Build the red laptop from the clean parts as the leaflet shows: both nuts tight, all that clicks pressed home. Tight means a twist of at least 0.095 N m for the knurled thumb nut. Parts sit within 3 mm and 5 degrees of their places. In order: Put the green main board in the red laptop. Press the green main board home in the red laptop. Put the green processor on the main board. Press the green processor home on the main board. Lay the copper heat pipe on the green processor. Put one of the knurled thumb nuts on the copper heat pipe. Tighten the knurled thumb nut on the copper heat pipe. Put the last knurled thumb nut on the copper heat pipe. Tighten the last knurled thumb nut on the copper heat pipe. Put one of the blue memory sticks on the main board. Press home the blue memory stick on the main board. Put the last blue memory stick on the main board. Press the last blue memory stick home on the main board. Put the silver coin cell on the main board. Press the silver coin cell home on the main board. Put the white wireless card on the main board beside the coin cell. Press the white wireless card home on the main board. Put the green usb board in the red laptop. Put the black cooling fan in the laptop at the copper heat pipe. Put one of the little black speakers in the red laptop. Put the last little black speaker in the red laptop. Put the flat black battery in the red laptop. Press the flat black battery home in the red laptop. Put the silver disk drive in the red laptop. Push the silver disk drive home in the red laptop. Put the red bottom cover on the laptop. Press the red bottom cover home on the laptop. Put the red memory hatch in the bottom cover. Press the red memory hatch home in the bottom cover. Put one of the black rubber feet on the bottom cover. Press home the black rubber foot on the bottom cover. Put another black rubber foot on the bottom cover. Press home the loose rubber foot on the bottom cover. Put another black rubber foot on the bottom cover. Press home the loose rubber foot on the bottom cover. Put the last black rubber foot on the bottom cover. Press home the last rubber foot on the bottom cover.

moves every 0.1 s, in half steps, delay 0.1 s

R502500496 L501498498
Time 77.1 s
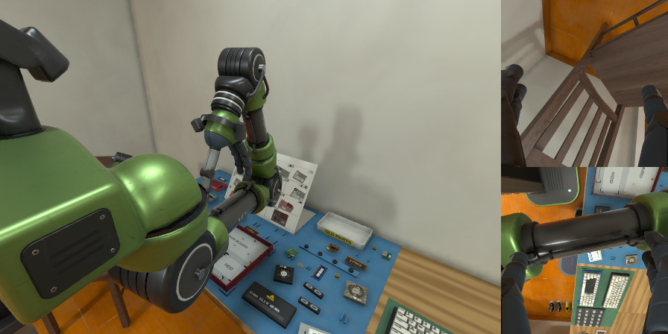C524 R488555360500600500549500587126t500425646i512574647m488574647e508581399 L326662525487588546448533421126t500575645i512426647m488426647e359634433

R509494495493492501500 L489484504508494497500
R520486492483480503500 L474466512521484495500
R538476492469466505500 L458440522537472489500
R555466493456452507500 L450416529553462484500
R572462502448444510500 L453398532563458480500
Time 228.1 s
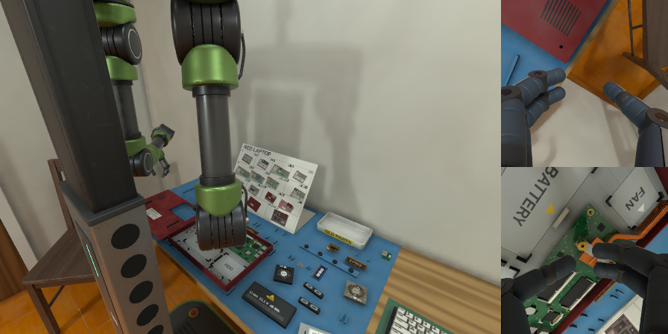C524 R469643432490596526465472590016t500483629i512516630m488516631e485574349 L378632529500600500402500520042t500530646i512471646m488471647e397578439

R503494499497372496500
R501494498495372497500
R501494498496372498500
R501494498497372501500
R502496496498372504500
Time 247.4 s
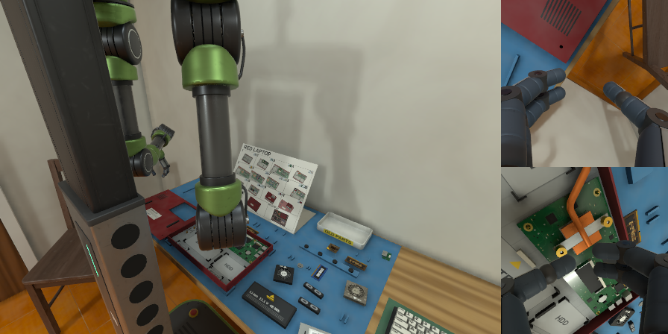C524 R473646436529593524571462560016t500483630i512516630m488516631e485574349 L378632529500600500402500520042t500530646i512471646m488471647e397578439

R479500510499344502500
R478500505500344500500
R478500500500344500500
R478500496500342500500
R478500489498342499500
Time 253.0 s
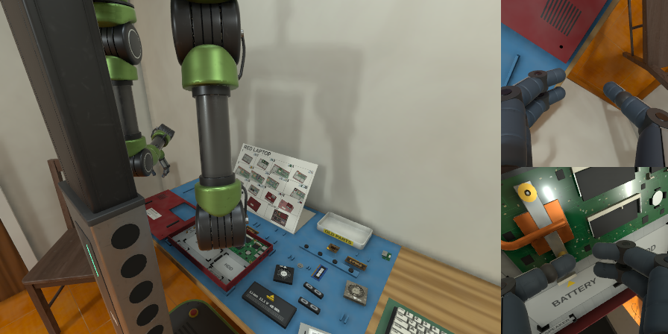C524 R472647429521593470553463424025t500473635i512516630m488516631e485574349 L378632529500600500402500520042t500530646i512471646m488471647e397578439

R510490512498368499500t500497500
R507496517500350500500t500509496
R504498520500344500500t500512494
R501500521501344503500t500511495
R495500520499344502500t500506497
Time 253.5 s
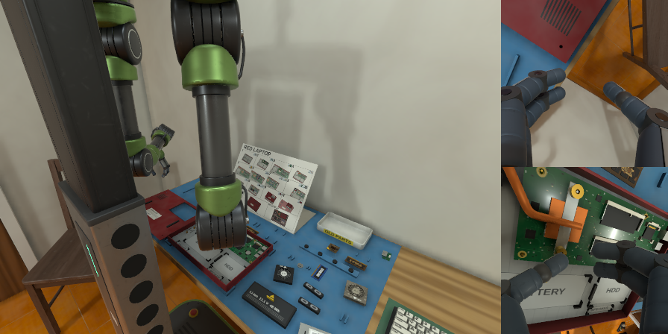C524 R474646433538593497592462493020t500479632i512516630m488516631e485574349 L378632529500600500402500520042t500530646i512471646m488471647e397578439

R490500520499344502500
R485500517500342500500t500501499
R481500515500342500500
R479500510499342502500
R478500505497344501500
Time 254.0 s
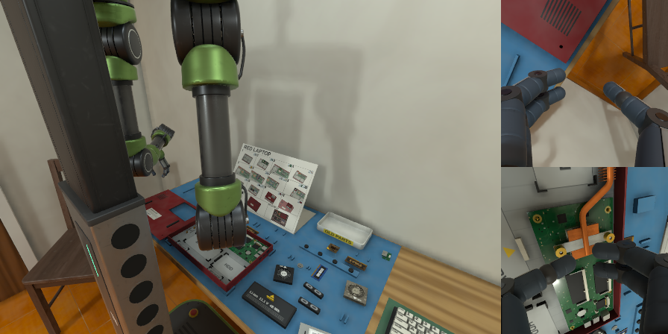C524 R472646437519592533547462579016t500483630i512516630m488516631e485574349 L378632529500600500402500520042t500530646i512471646m488471647e397578439

R478500500498344499500
R478500496500344500500
R478500489500342500500
R481500484498342499500
R485500481498342499500
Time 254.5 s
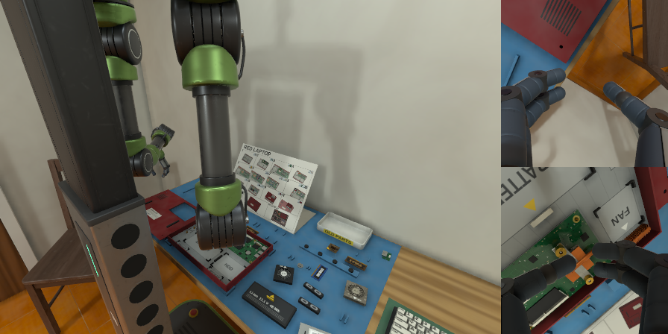C524 R466646437476592529442462572016t500483629i512516630m488516631e485575350 L378632529500600500402500520042t500530646i512471646m488471647e397578439

R488500479498342499500
R494500477500342500500
R498500477501344498500
R503500475501344498500
R507500477501344498500
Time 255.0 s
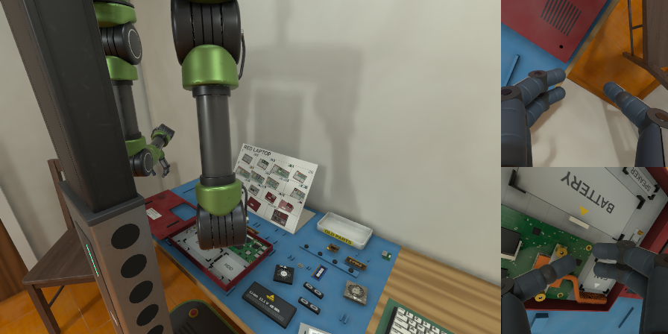C524 R464646432463593492410462480016t500483629i512516630m488516631e485575350 L378632529500600500402500520042t500530646i512471646m488471647e397578439

R512500479501342498500
R517500484503342499500
R520502487502342501500
R521504493502352501500
R517504497503394499500
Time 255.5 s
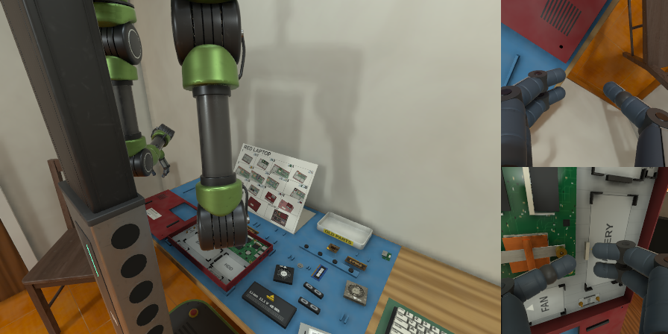C524 R467646429487593464468462413016t500483629i512516630m488516631e485574349 L378632529500600500402500520042t500530646i512471646m488471647e397578439

R510504498503440499500
hold
R501500498
hold
hold
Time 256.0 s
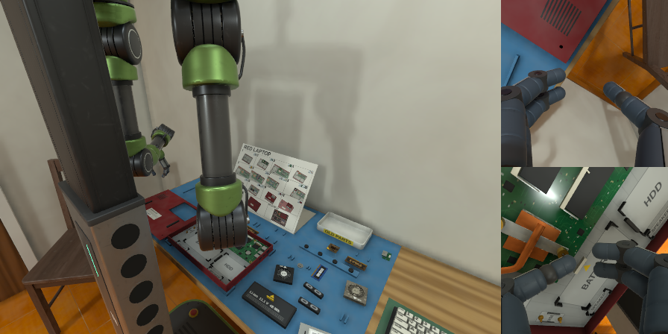C524 R469647428501593463501463407016t500483629i512516630m488516631e485574349 L378632529500600500402500520042t500530646i512471646m488471647e397578439

R499510497
R499520497
R499528497
R498530499500508500500
R493522501500550500500
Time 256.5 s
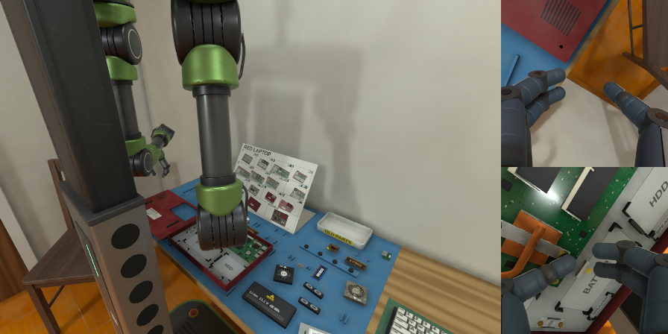C524 R469650429500593463498463407014t500485627i512516630m488516631e485574350 L378632529500600500402500520042t500530646i512471646m488471647e397578439

R487514500500596500500
R484510501498634499500t500496503
R482508505498650499500t500495504
R484508510500656500500t500494505
R485508513500658500500
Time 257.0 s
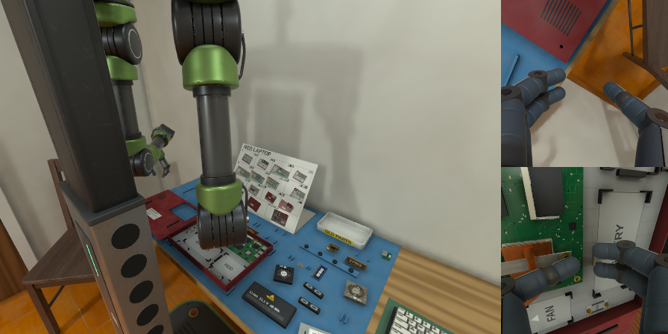C524 R466651430472593475431463438013t500486626i512516630m488516631e485575350 L378632529500600500402500520042t500530646i512471646m488471647e397578439

R490508515500658500500t500493506
R493508519498658499500t500492506
R497510519497658501500t500492507
R502510519497660501500t500491507
R507510517497660501500t500491507
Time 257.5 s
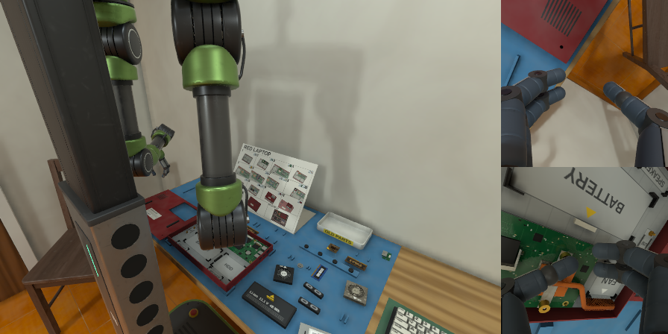C524 R465650435467593518418462543014t500485628i512516630m488516631e485575350 L378632529500600500402500520042t500530646i512471646m488471647e397578439

R513512515497658501500
R516512512497658501500t500490507
R518512509500658500500
R521512503500658500500t500489508
R522512500499658502500
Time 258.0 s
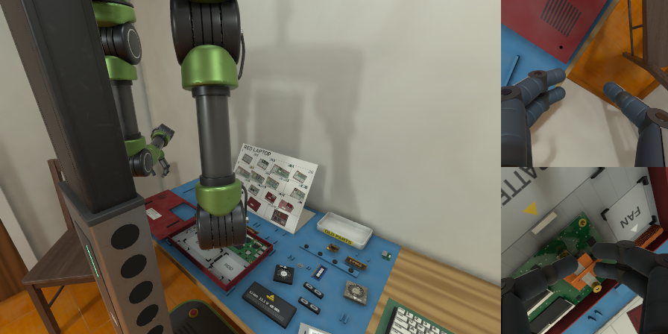C524 R469650438501593538501462593014t500485628i512516630m488516631e485575351 L378632529500600500402500520042t500530646i512471646m488471647e397578439

R522512495499658502500t500488508
R521514490499660502500
R519514485499660502500
R517514479499660502500t500488507
R512514475500660500500t500487507
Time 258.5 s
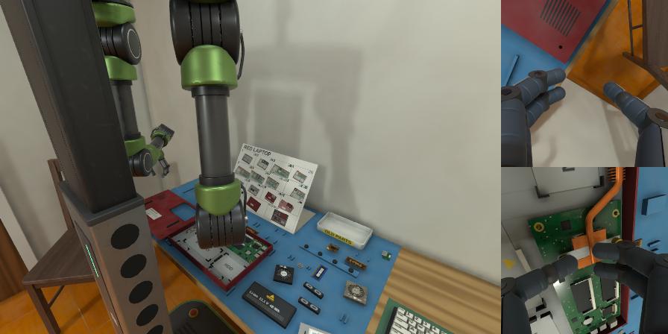C524 R473650436533593516584463540014t500485629i512516630m488516631e484575351 L378632529500600500402500520042t500530646i512471646m488471647e397578439

R508514470500658500500
R502514470500658500500t500486507
R495514469500658500500
R491514469500658500500t500485507
R487512471500650500500
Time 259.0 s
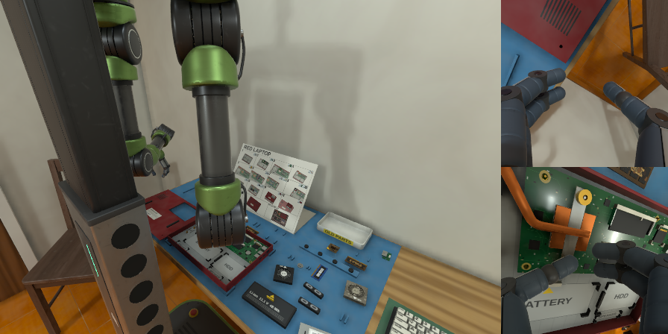C524 R473650432532593481579463451014t500485629i512516630m488516631e484575351 L378632529500600500402500520042t500530646i512471646m488471647e397578439

R487492476500610500500
R490474484500556500500t500484507
R495472493498482499500
R503480504501424498500
R508490511501386498500t500499500
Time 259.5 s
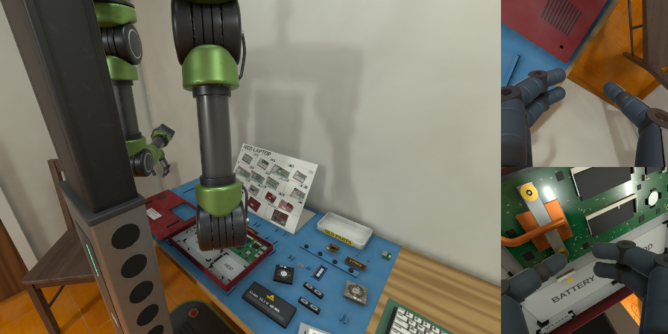C524 R472646430527593475567463436029t500470636i512516630m488516631e485574349 L378632529500600500402500520042t500530646i512471646m488471647e397578439

R509494513500370500500t500510495
R507498517500364500500t500512494
R503500517500362500500t500510495
R497500519499362502500
R494500517499362502500
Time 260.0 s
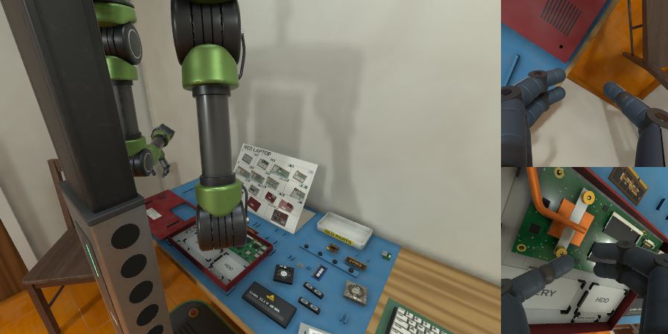C524 R474646433538593504592462509017t500482630i512516630m488516631e485574349 L378632529500600500402500520042t500530646i512471646m488471647e397578439

R491500518499364502500
R488500514500364500500
R485500513500364500500
R482500509500362500500
R481500506499362502500
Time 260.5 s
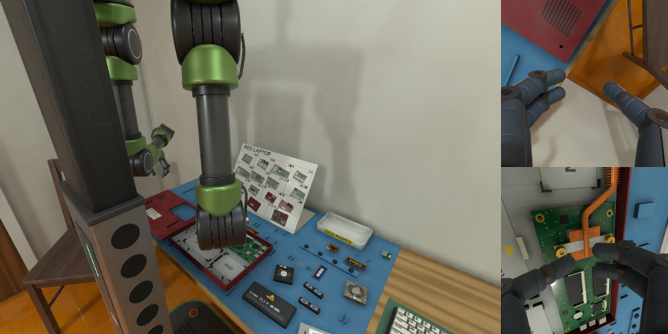C524 R471646438515593535537462585016t500482630i512516630m488516631e485574349 L378632529500600500402500520042t500530646i512471646m488471647e397578439

R480500504500362500500
R480500499498364499500
R480500495498364499500
R482500491498362499500
R484500488500362500500
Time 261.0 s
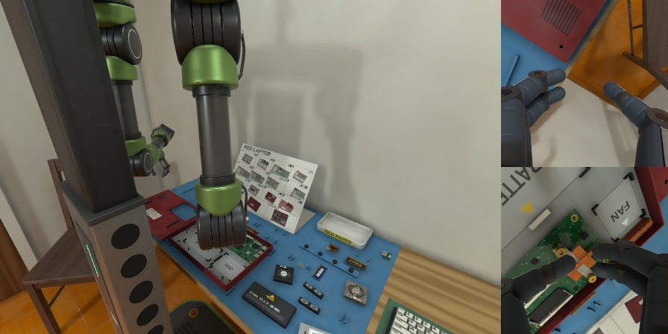C524 R466646438480593532451463579016t500482630i512516630m488516631e485575350 L378632529500600500402500520042t500530646i512471646m488471647e397578439

R486500484500362500500
R487500480500362500500
R493500479501362498500
R495500478501364498500
R500500478501364498500
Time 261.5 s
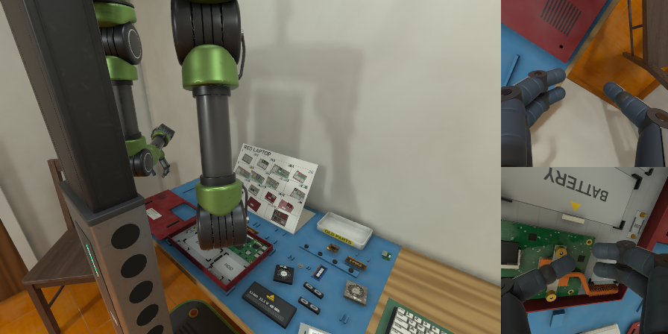C524 R464646434463593505408462513016t500482630i512516630m488516631e485575350 L378632529500600500402500520042t500530646i512471646m488471647e397578439

R503500479502364496500
R509504487507362486500
R514508494515362474500
R514510498526364470500
R513512502534366472500
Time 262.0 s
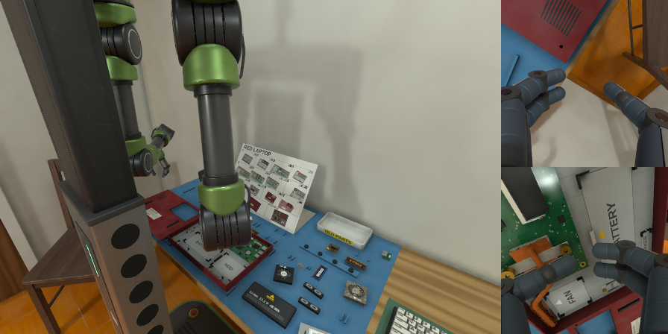C524 R466648431486597482442477422016t500482630i512516630m488516631e488574348 L378632529500600500402500520042t500530646i512471646m488471647e397578439

R507512504538372481500
R504512504539378488500
R502508505534406494500
R500504504523444498500
hold
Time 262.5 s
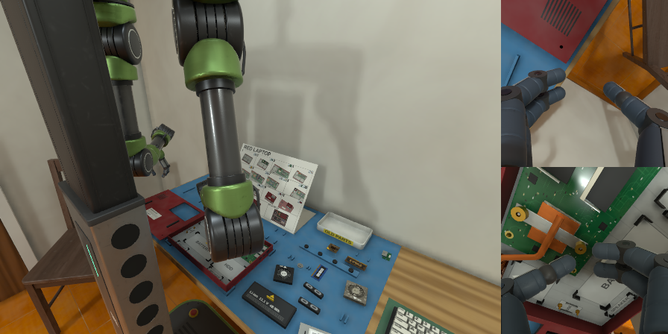C524 R467649433500600498502498400016t500482630i512516630m488516631e492569337 L378632529500600500402500520042t500530646i512471646m488471647e397578439

R500500500504492500500
hold
hold
hold
R500510500t500501500m500499500
R500518500t500503498i500498499m500497498
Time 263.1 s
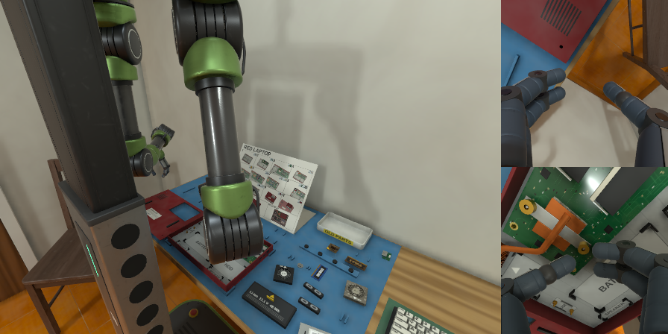C524 R468650433500600500506500400016t500483630i512516630m488516631e492569336 L378632529500600500402500520042t500530646i512471646m488471647e397578439

R500520500t500501500i500499500m500499500
R498518499
R498512499
R500508500t500504500i500496500m500496500
R501504498t500505500i500495500m500495500
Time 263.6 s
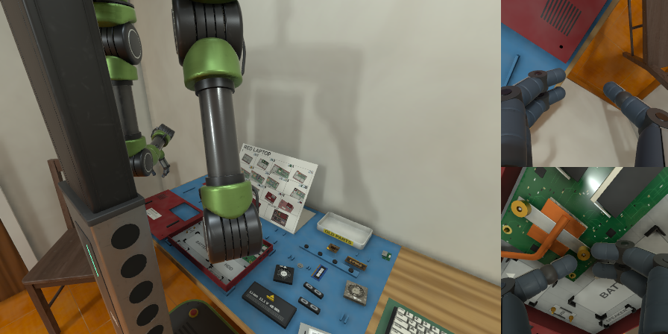C524 R467653433500600500506500400013t500484629i512514630m488514631e491569337 L378632529500600500402500520042t500530646i512471646m488471647e397578439

Rt500505500i500495500m500495500
Rt500500501i500495500m500495500
Rt500499500i500501500m500495500
Ri500501500m500495500
Rt500506497i500496498m500498498
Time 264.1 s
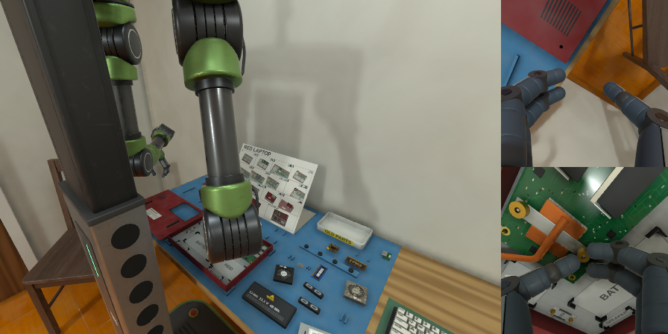C524 R468653433500600500506500400006t500486630i512511631m488507631e491569337 L378632529500600500402500520042t500530646i512471646m488471647e397578439

Rt500515490i500489494m500493494
Rt500517487i500486492m500491492
Rt500518487i500484491m500491494
R499502497500504500500i500482489m500493496
R499502497500522500500t500517488i500480487m500493496
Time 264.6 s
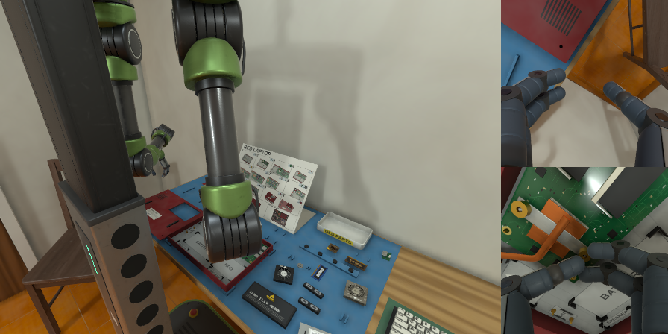C524 R467653433500600500506500400000t500492626i512512631m488500625e491569337 L378632529500600500402500520042t500530646i512471646m488471647e397578439

R499502497499542502500i500479486
R500502500499558502500m500493496
R500502500500566500500
R500502500501568498500i500478485
R500502500501570498500
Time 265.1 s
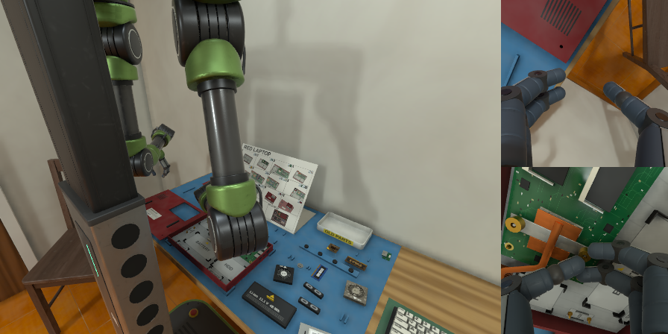C524 R468653434500600499475499403000t500492626i512512631m488498625e495571342 L378632529500600500402500520042t500530646i512471646m488471647e397578439

R500502500501570498500
R500502500502570501500
R500502500502570501500
R500502500500570500500
R500502500501570498500
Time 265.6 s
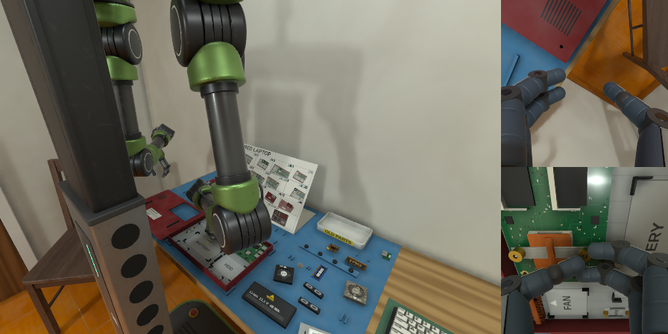C524 R468653434499600500433500426000t500492626i512512631m488498625e495573349 L378632529500600500402500520042t500530646i512471646m488471647e397578439

R500502500501570498500
R500502500501570498500t500517489i500478484
R500502500500570500500
R500502500500570500500
R500502500500570500500
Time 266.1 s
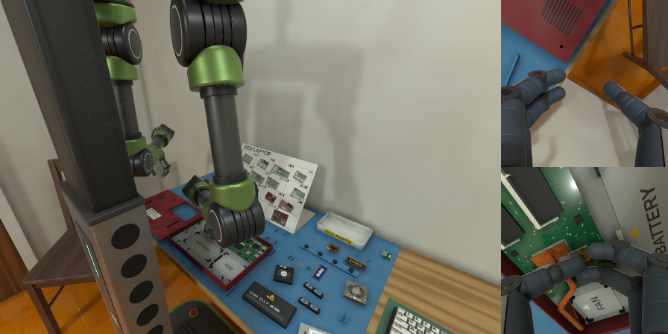C524 R469653435500600500406500465000t500492627i512512631m488498625e491575355 L378632529500600500402500520042t500530646i512471646m488471647e397578439

R501502498500570500500
R501502498500570500500t500516490i500477483
R501502498500570500500
R501502498500566500500
R500502500498548499500
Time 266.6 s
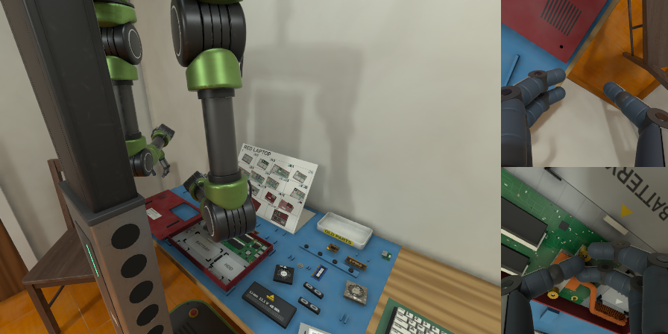C524 R469653435500600500401500512000t500492627i512512631m488498626e487577361 L378632529500600500402500520042t500530646i512471646m488471647e397578439

hold
hold
hold
Rt500516490i500477481m500494495
hold
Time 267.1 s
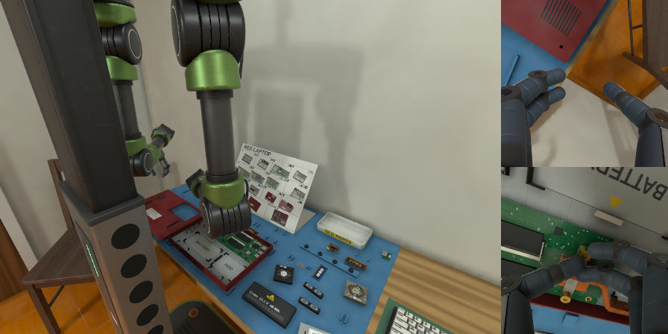C524 R469653435500600499404500527000t500492627i512512631m488498626e486577363 L378632529500600500402500520042t500530646i512471646m488471647e397578439

Rt500508496i500487492m500497498
Rt500500501i500499500m500499500
Rt500498500i500501500m500502500
R498502499t500497500i500503500m500503500
Rt500496500i500505500m500504500
Rt500495501i500505500m500510502
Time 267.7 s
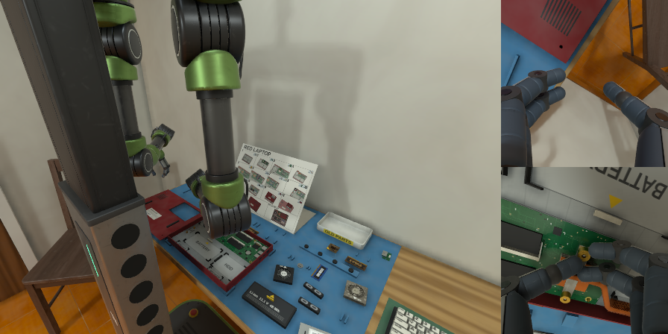C524 R469653435500600499404500528002t500488627i512514631m488500626e486577363 L378632529500600500402500520042t500530646i512471646m488471647e397578439

Rt500493502i500503500m500512503
Ri500499499m500511503
Rt500499501
Rt500501501m500504501
Rm500502502
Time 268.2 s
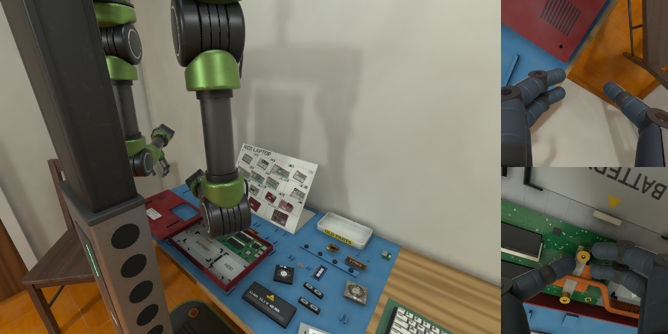C524 R469653435500600500404500528013t500484629i512515631m488514630e486577363 L378632529500600500402500520042t500530646i512471646m488471647e397578439

Rt500501501m500502501
Rt500500502
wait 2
R498498499
R498492499
R500482500
R501472498t500500499
R501476498
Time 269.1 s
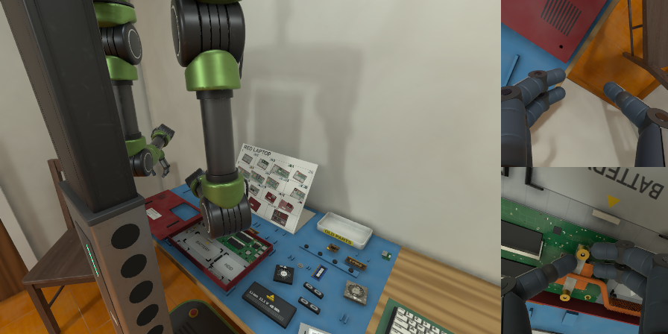C524 R469651435500600499404500528014t500484630i512515631m488515630e486577362 L378632529500600500402500520042t500530646i512471646m488471647e397578439

R499484497
hold
hold
hold
hold
R507482495502502501500 L521506502500504500500t500508500i500492500m500492500
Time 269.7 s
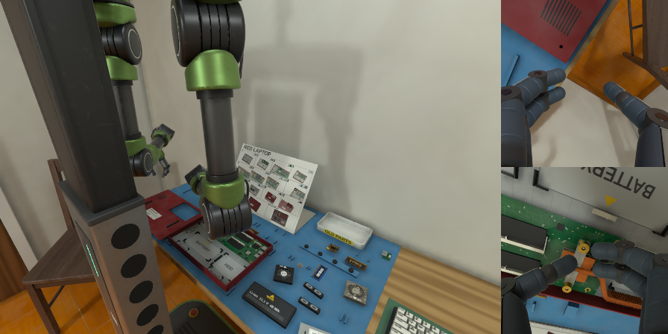C524 R469649435500600500404500528014t500484630i512515631m488515630e486577362 L378632529500600500402500520042t500530646i512471646m488471647e397578439

R517466488504506502500 L544514506500512500500t500509500i500491500m500491500
R545460468504510504500 L576524513500524500500
R573466447504516504500 L601532516500534500500
R597474430503526504500 L621538522502540501500
R608482422501536503500 L629540523502542501500
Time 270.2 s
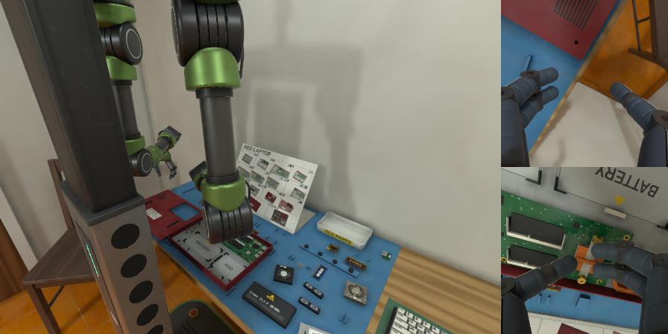C524 R477643430498600502406497534014t500484630i512515631m488515630e487575351 L390637531499600500406500533059t500539646i512463646m488463647e396578441

R610486418497544501500 L632540527501542498500
R610486418493550501500 L631538533501540498500
R610486421491556500500 L629532546501536498500
R612486422491560500500 L626526556501532498500
R612486422489560499500 L618518565501522498500
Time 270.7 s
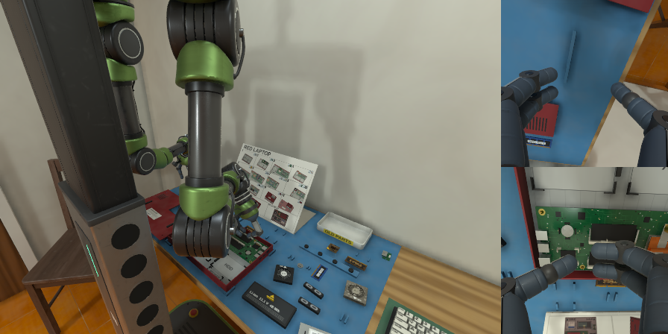C524 R502640412496600500425497566014t500484630i512515631m488515630e471571341 L419645540499600501420499560059t500539646i512462646m488462647e398579452

R613488420488558501500 L607512564501506498500
R615486421488554501500 L583508554501476498500
R615486421489548499500 L559506543503448499500
R614486418490540497500 L540504531503428499500
R613488415493532496500 L531504524503418499500
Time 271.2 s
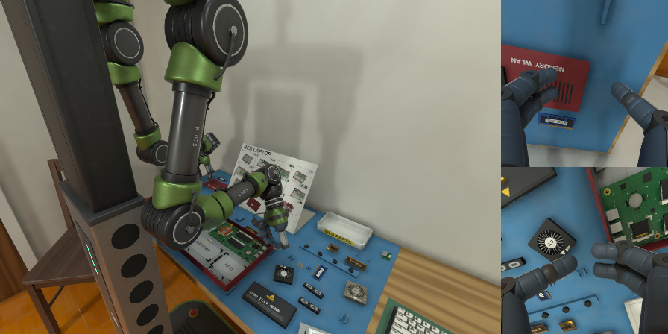C524 R523637398493600495452501587014t500484630i512515631m488515630e458574356 L435647550499600501413499549059t500539646i512462646m488462647e409576469

R610486412496524496500 L525504521502414496500
R608486408499518493500 L522504520502414496500
R606486407504512491500 L522504520502414496500
R604486406507508490500 L522504520501414498500
R598488410507504490500 L521504517501414498500
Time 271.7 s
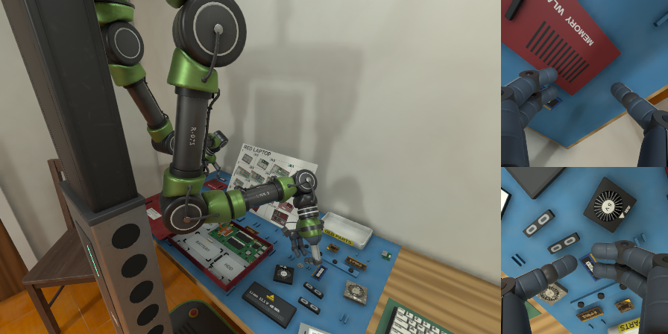C524 R545635380495600496466502594014t500484630i512515631m488515630e461577371 L441649555500600502400501491059t500539646i512462646m488462647e417570484

R587488418506504492500 L519502516501416498500
R569490438 L517502515502416496500
R549494459502502496500 L517500515502414496500
R527496477499502497500 L516498512500414496500
R512498488 L515496510500414496500
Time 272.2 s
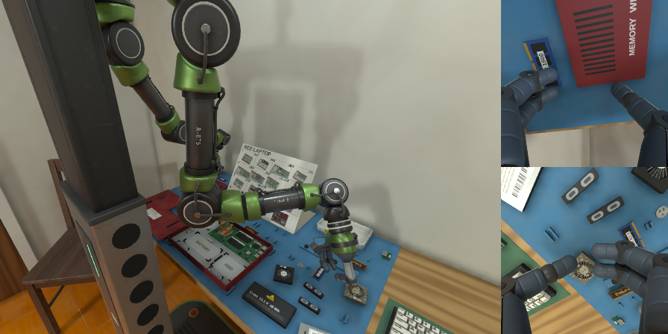C524 R560633367499600500468499595014t500484630i512515631m488515630e469578376 L445650558500600504423503436059t500539646i512462646m488462647e421563496

L514494507497414496500
L513492506497414496500
L513490506497414496500
L514490503497416496500
L514488503496416498500
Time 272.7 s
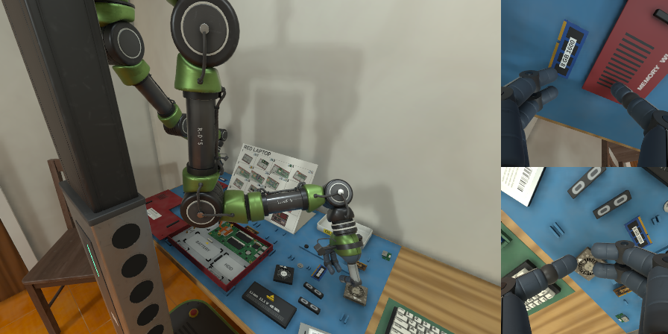C524 R561633366500600500468500595014t500484630i512515631m488515630e470578376 L449649560501600503479503402059t500539646i512462646m488462647e420559502

L514486503496414498500
L514488503496414498500
L515488505496414498500
L517492506496414498500
L521496508498416499500
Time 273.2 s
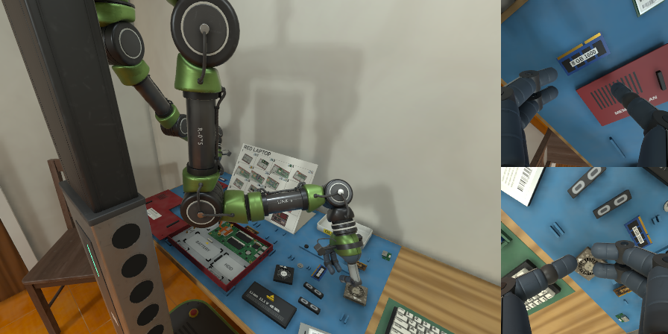C524 R561633366500600500468500595014t500484630i512515631m488515630e470578376 L452647561500600501533501406059t500539646i512462646m488462647e417561501

L522504511498424499500
L522514513498434499500
L517524511498456499500
L511528505
hold
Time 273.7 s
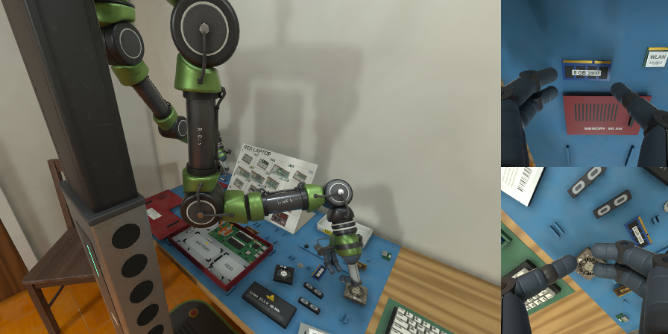C524 R561633366500600500468500595014t500484630i512515631m488515630e470578376 L456649564500600499572500431059t500539646i512462646m488462647e416561501

L501510498
hold
hold
hold
L496506498502500501500
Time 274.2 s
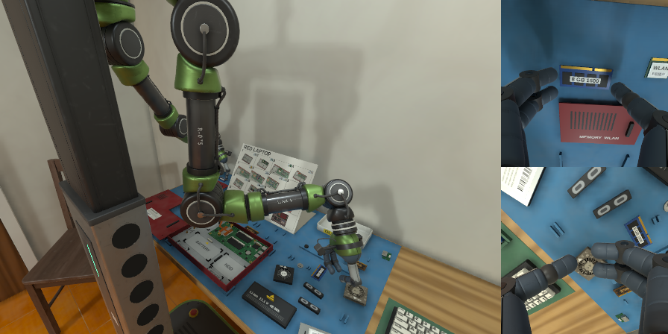C524 R561633366500600500468500595014t500484630i512515631m488515630e470578376 L457651564500600500573500432059t500539646i512462646m488462647e416561502

L496512498
L496516498
L498516499
L499516497
L499512497
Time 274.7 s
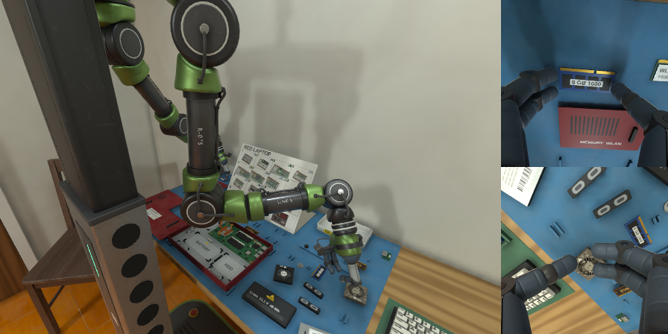C524 R561633366500600500468500595014t500484630i512515631m488515630e470578376 L456654564500600500573500432059t500539646i512462646m488462647e417559503

hold
L499502497
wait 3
Lt500495500i500505500m500505500
hold
Lt500495500i500505500
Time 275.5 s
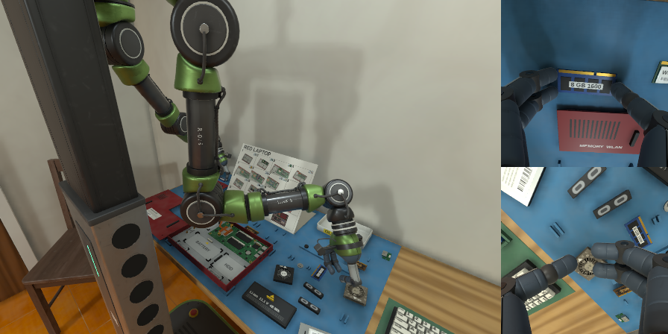C524 R561633366500600500468500595014t500484630i512515631m488515630e470578376 L456655564500600500573500432056t500537645i512464647m488464647e417559504

Lt500495500i500499500m500501500
Li500499500
Lt500495500
Lt500495500
Lt500495500
Lt500495500m500501500
Lt500497500i500502500m500503500
Lt500494498i500505499m500505499
hold
Lt500493498i500505499m500505499
Lt500493500i500505500m500506500
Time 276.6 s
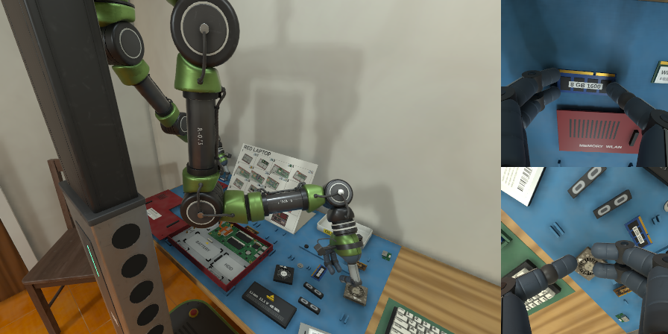C524 R561633366500600500468500595014t500484630i512515631m488515630e470578376 L456655564500600500573500432049t500533645i512466646m488466646e417559504

Lt500493500i500505500
hold
hold
L496494498
L496482498
L495454497500496500500
